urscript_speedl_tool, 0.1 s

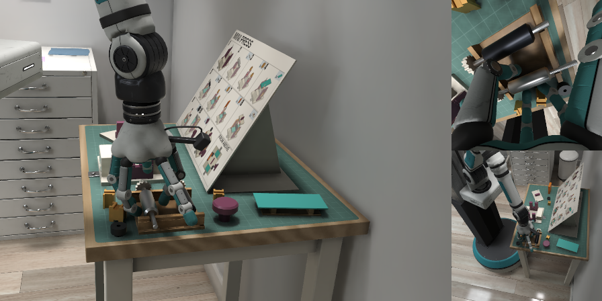R -107 383 742, 6 100 2, -90 7 -43, 40, tips 0 -28 146, 113 -37 129, 16 22 147, -16 22 146, -109 -35 133. Base. Camera 411, 3 35 94, 100 -7 0

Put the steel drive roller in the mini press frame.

speedl(in_tool([0.000, 0.000, 0.000, 0.00, 0.00, 0.00]), a=5)
rq_move(191)
set_thumb([0.000, 0.000, 0.000])
set_index([0.000, 0.000, 0.000])
set_middle([-0.006, -0.012, -0.001])
set_ring([0.003, -0.009, -0.006])
set_little([0.000, 0.000, 0.000])
set_base([0.000, 0.000, 0.00])
